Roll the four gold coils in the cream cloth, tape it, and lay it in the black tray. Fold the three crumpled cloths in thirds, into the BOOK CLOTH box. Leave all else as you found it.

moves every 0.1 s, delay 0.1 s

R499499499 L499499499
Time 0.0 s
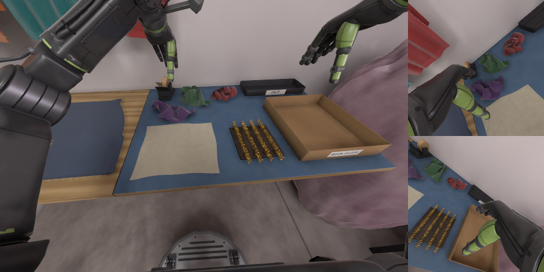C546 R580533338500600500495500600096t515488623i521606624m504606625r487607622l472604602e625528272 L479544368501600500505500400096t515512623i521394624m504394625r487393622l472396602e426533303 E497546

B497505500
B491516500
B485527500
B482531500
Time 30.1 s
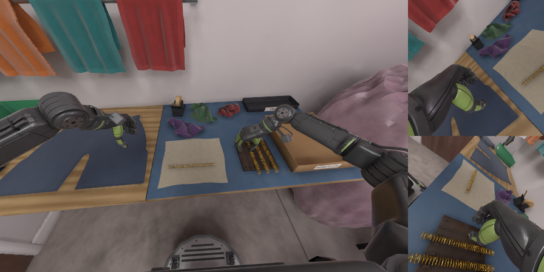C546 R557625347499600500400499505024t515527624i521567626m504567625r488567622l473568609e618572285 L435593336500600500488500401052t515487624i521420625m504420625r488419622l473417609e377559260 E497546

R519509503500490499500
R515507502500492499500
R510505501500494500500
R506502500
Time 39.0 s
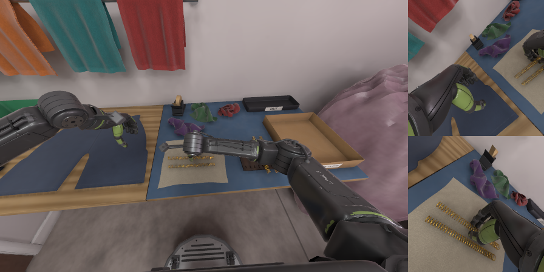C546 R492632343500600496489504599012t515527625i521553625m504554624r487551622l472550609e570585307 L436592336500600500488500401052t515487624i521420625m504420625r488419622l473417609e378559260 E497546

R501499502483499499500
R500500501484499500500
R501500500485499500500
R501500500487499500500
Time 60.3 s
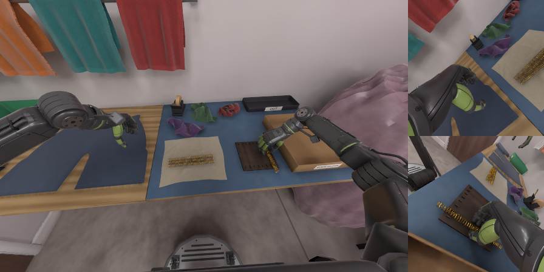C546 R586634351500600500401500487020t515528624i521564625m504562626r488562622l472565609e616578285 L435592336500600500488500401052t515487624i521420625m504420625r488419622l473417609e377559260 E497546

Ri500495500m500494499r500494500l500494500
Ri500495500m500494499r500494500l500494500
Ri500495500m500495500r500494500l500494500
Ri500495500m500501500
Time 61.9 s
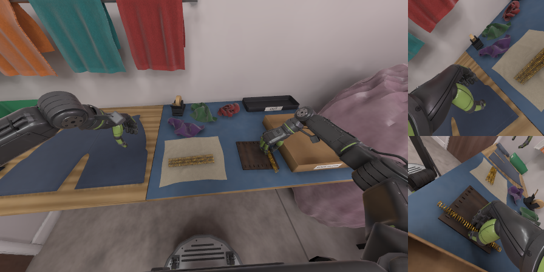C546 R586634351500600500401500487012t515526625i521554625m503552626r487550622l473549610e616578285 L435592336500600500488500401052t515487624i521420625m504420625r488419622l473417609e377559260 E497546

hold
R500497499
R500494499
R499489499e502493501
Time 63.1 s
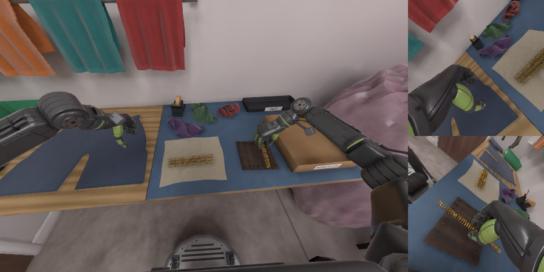C546 R573622350503600500400503498012t516526625i521554625m503552626r488550622l473549610e618574284 L435593336500600500488500401052t515487624i521420625m504420625r488419622l473417609e377559260 E497546

R462495498500513498500e497498505
R466497499500513498500
R468498499500513497500
R469499500499514497500
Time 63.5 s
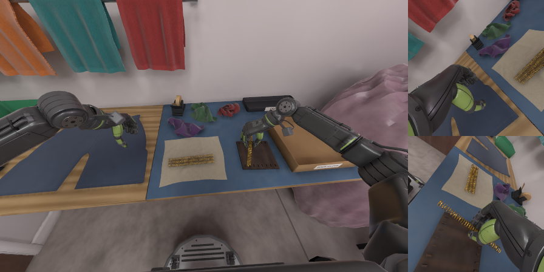C546 R557620350507600499402507517012t516526625i521554625m503552626r488550622l473549610e617573286 L435592336500600500488500401052t515487624i521420625m504420625r488419622l473417609e377559260 E497546

R470499501499515497500t499512497m501497499r500499500
R470499502499515497500
R471499502498515496500
R471500502498515496500
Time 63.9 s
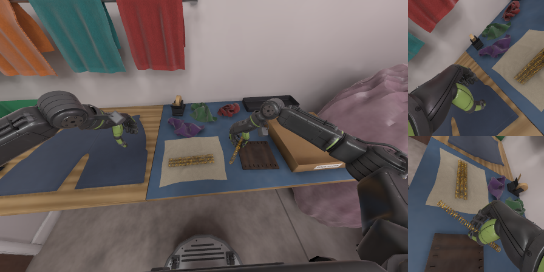C546 R544620351511599495408512538011t516527625i521554626m504553626r487550623l473549610e613573291 L435592336500600500488500401052t515487624i521420625m504420625r488419622l473417609e377559260 E497546

R472500503498516496500
R472499503497517496500i499494498m500496498r500497499
R473500503497516496500
R473500503497516496500
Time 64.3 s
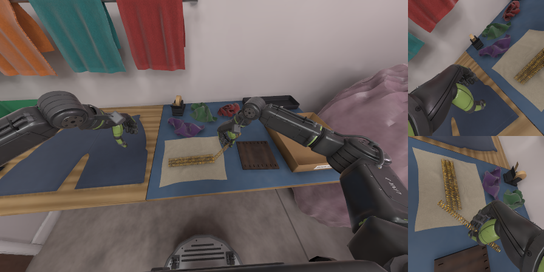C546 R532620352515598487421520558011t516527625i521554626m504552626r487550623l473549610e604573298 L435592336500600500488500401052t515487624i521420625m504420625r488419622l473417609e377558260 E497546

R473500503497516496500e473496516
R473500503497516497500e471495516
R473501503497516497500
R474502502496516496500
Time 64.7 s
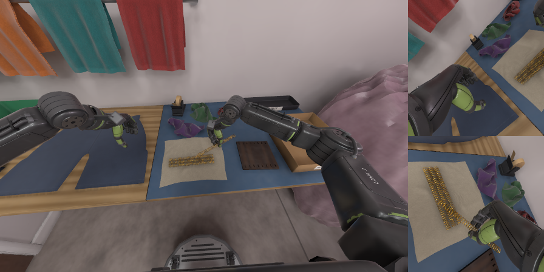C546 R520621354516596478438527574011t516527625i521554626m504552626r487550623l473549610e593572304 L435593336500600500488500401052t515487624i521420625m504420625r488419622l473417609e377559260 E497546

R473501501496515496500
R473501500496515497500
R474501500496515498500
R473504499494515498500t498511497r501497499
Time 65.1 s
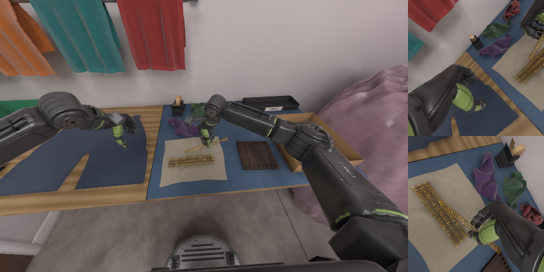C546 R508622354515594468458535584011t516527625i521554626m504552626r487550623l473549610e579572309 L435593336500600500488500401052t515487624i521420625m504420625r488419622l473417609e377559260 E497546

R471507498493515498500
R471511497492514499500
R474515497492513500500
R482516497494509501500
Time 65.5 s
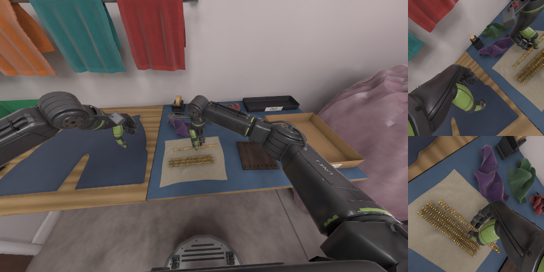C546 R496626354509589455478545586011t515527624i521554626m504552626r487549623l473549610e563573311 L436593336500600500488500401052t515487624i521420625m504420625r488419622l473417609e378559260 E497546

R490515497496506501500
R497513498
R500512497
R501508497
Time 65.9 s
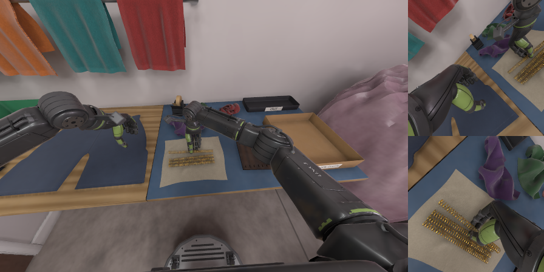C546 R491633353504587450484550585011t515527624i521554626m504552626r487549623l473549610e555576310 L436593336500600500488500401052t515487624i521420625m504420625r488419622l473417609e378559260 E497546

R501505498
hold
hold
hold
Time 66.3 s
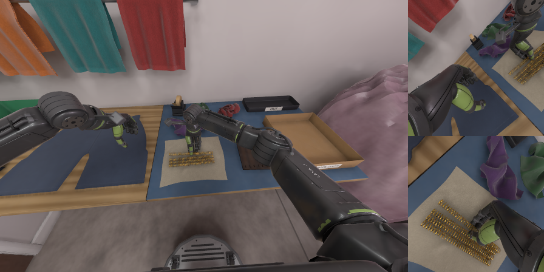C546 R491636352504587450484550585011t515527624i521554626m504552626r487549623l473549610e555578310 L436593336500600500488500401052t515487624i521420625m504420625r488419622l473417609e378559260 E497546

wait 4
R502499499500498501500
R502499499500497502500
R501499498500496502500t497511497
R501499498500496502500
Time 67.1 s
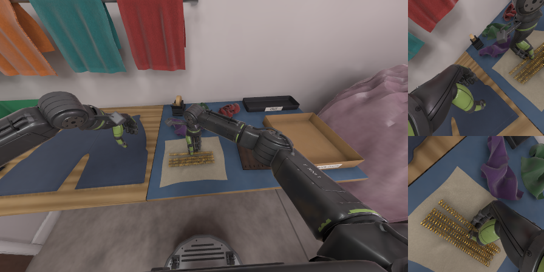C546 R492636352505587450481549585011t515527624i521554626m504552626r487549623l473549610e556578310 L436593336500600500488500401052t515487624i521420625m504420625r488419622l473417609e378559260 E497546

hold
R501499499500499501500
hold
hold
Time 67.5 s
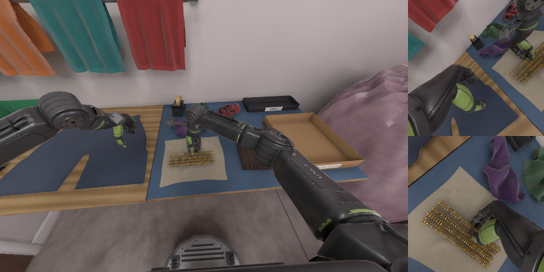C546 R492636352505587451477549584011t515526624i521554626m504552626r487549623l473549610e557578310 L436593336500600500488500401052t515487624i521420625m504420625r488419622l473417609e378559260 E497546

R500498499t499506499i500497499m500498499r500498499 Lt500489500i500511500m500511500r500512500l500512500
R501497499t501500500i500499500m500499500r500499500 Lt500492499i500504500m500502500r500506500l500506500
R501496499t500498500i500502500m500502500r500502500l500502500 Lt500497500i500503500m500503500
R501496499t500496500i500504500m500505500r500504500l500505500 Lt500497500i500504500m500505500r500504500l500504500
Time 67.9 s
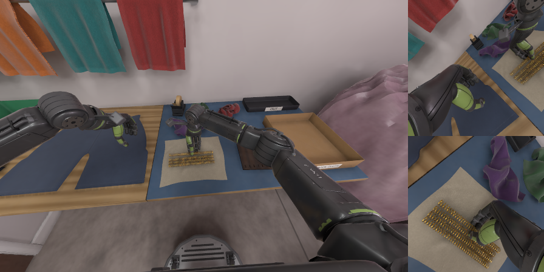C546 R492635352505587451477549584013t515526625i521554626m504552626r487549623l473549610e557578310 L436593336500600500488500401039t515480624i521426625m504426625r488427622l472425609e378559260 E497546

R501495499t499491499i500516499m500517499r500516499l500512500 Li500504500m500505500
R501493500t499494500i500514500m500515500r500518499l500521500e499494502 Li500505500m500505500l500504500
R501490501t500501500i500509500r501515500l500512500e499491503 L502500498t500495499
R501486501t500506500m500503500r501507500l500509500 L504502496500499499500t501483496i500508498m500505499
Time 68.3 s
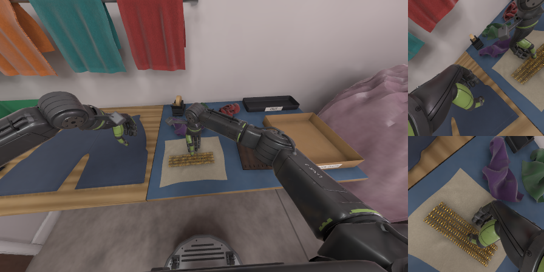C546 R491634352505587451477549584033t515518624i521567625m504566626r487563622l473561610e557577310 L436593336500600500488500401033t515477624i521429625m504429625r488430622l472428609e378559260 E497546

R502485500l500504499 L507505493500498498500t500496500i500502500m500501500
R503486499 L509508491500497498500t501491498i500506499m500504499
R506489496502501500500 L513511488500496497500t499509502i500496501m500498500
R510491492504503501500t500501500l500501500 L515514487500495496500
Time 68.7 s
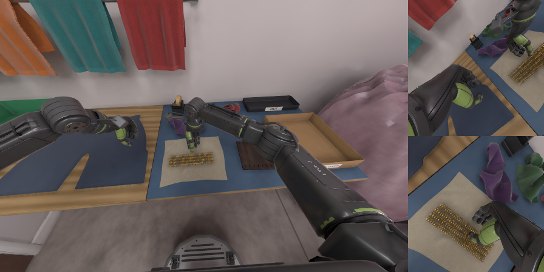C546 R492628353505587451477549584030t515524624i521569626m504569626r488569622l473571609e558574311 L438595334502600500490501400020t516468623i521434625m504433625r488430622l472429609e377559259 E497546

R516493488506504501500 L516515486499495496500t499508502i500496501m500498501
R520493485508505501500 L517516486499495496500
R523494482510505501500 L517516487500496497500
R524495481510505501500 L516516488500496498500
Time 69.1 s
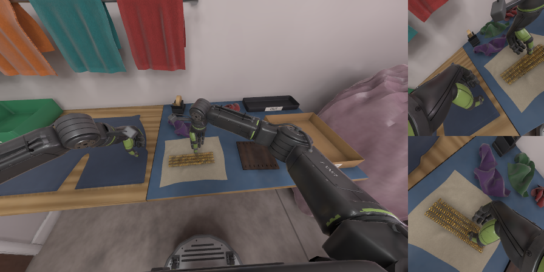C546 R497625348501591458481541589029t515525624i521569626m504569626r488569622l473572609e569575310 L444602328508600500498500400029t515475624i521431625m504431625r488430622l472429609e378562259 E497546

R523496480510505501500 L516516488500496498500
R521497479510504502500 L516517488500497498500
R519498479509503503500 L516517489500497499500
R516499480507502502500 L516517490
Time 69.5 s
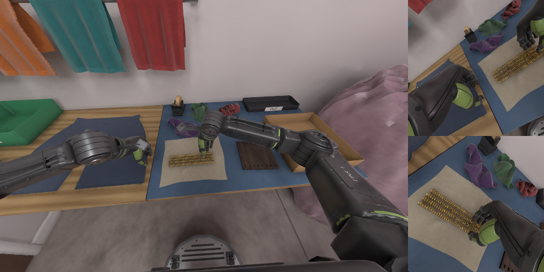C546 R507624340497596474487526596029t515525624i521569626m504569626r488569622l473572609e584577307 L451610324512599501503500400029t515475625i521431625m504431625r488430622l472429609e379566261 E497546

R514500481507501502500 L517517491500498500500
R513502481507501502500 L517517492500498500500
R512504481506501502500e518503490 L517518491500498500500
R512506480506501502500 L517518491500498500500
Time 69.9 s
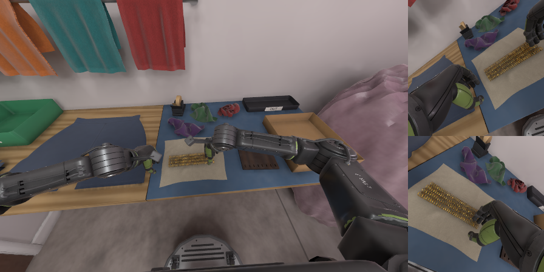C546 R513624333493599485489514598029t515525624i521569626m504569626r488569622l473572609e594579302 L458617320512599501507500400029t515475625i521431625m504431625r488430622l472429609e382572265 E497546

R510507480506501503500 L516517492e512513511
R509508481506501503500 L516517493500499500500e512513511
R508507484505500502500 L514516494500499500500e511513509
R506506486503500501500 L511513495
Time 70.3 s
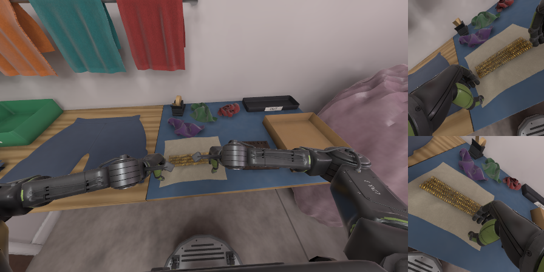C546 R517628325489599495490504599029t515525624i521569626m504569626r488569622l473572609e601582297 L465625317512599501509500400029t515475625i521431625m504431625r488430622l472429609e387579270 E497546

R503504490502500501500 L507508497
R502502494 L505504498
R501500497501500500500 L502502499
hold
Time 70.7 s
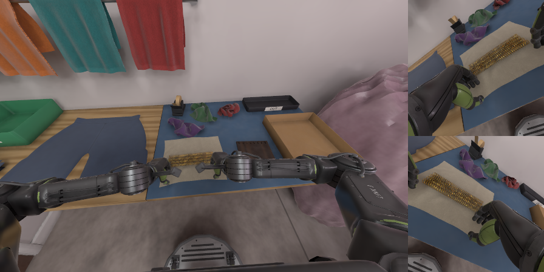C546 R518630321488599498490501600029t515525624i521569626m504569626r488569622l473572609e603584294 L468630316512599501509500400029t515475625i521431625m504431625r488430622l472429609e390582272 E497546

hold
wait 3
R500500499
hold
hold
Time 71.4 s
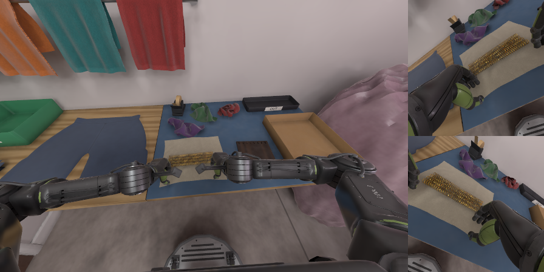C546 R518630321488599499490500600029t515525624i521569626m504569626r488569622l473572609e603584294 L468630316512599501509500400029t515475625i521431625m504431625r488430622l472429609e390583272 E497546

hold
R500501499 L500501499
R500504499 L500503499
R500506499 L501505499500499501500
R500507499 L501507499
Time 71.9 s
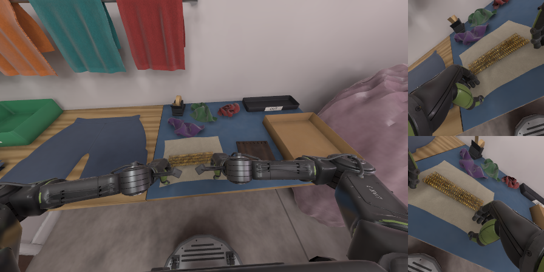C546 R518631321488599498490500600029t515525624i521569626m504569626r488569622l473572609e603585294 L468631316512599501509500400029t515475625i521431625m504431625r488430622l472429609e390583271 E497546

R501508499 L501508499
R501508499 L500508498
R501506499 L500506498
R500504499 L500504499
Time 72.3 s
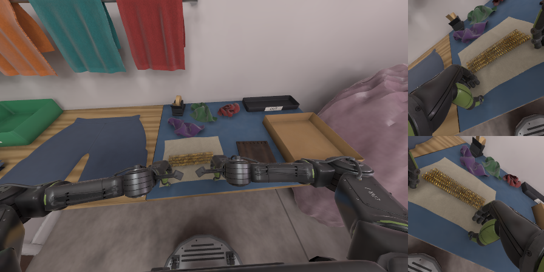C546 R518635321488599498490500600029t515525624i521569626m504569626r488569622l473572609e603587292 L468634316512599501510500401029t515475625i521431625m504431625r488430622l472429609e391585271 E497546

R500502499
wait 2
L501500499
R500500499
R500501499 L500501499m500499500
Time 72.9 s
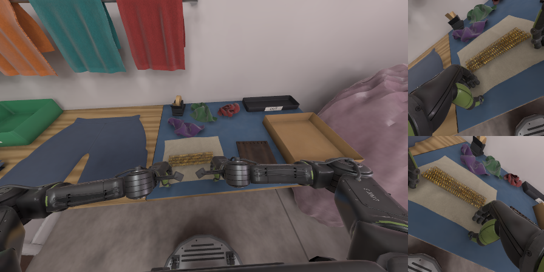C546 R518636320488599498490500600029t515525624i521569626m504569626r488569622l473572609e603587292 L468636316512599501510500401029t515475625i521431625m504432625r488430622l472429609e391585271 E497546

R500502499 L500502499
R500502499
R500503499
hold
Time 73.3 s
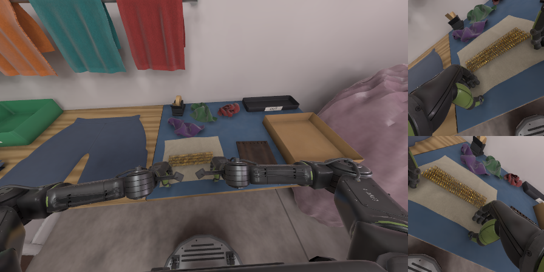C546 R518637321488599499490500600029t515525624i521569626m504568625r488569622l473572609e603588292 L468636316512599502510500401029t515475625i521431625m504432625r488430622l472429609e391586271 E497546

hold
Lm500498501
Rm500502501
hold
Lm499498502
hold
Rt500504500i500494499m500497501r500494500l500495500 L500502499t500494500i500505500m500503501r500505500l500505500
Ri500494500 L500502499m500504501
Rt500504500i500495500m500496501r500494500l500495500 Lt500494500i500505500m500505500r500506500l500505500
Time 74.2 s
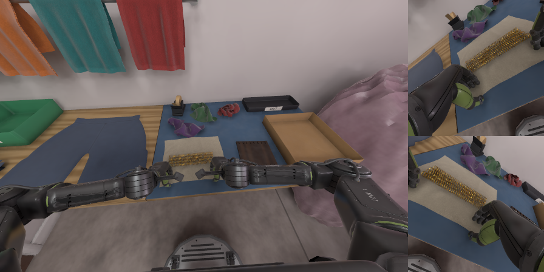C546 R518637321488599499490499600027t515525624i521568625m504568625r488568622l473571609e602588292 L468636316511599502510501401027t515474625i521432625m504432625r488432622l472430609e391586271 E497546

Rt500504500i500496500m500496500r500494500l500495500 Lt500495500i500505500m500505500r500506500l500505500
Rt500504500i500495500m500496501r500494500l500495500 Lt500495500i500505500m500505500r500506500l500505500
R501501498i500495500m500496501r500494500l500495500 Lt500495500i500506500r500506500l500505500
R501501498t500504500i500495500m500497501r500494499l500495500 Lt500495500i500506500m500504501r500506500l500505500
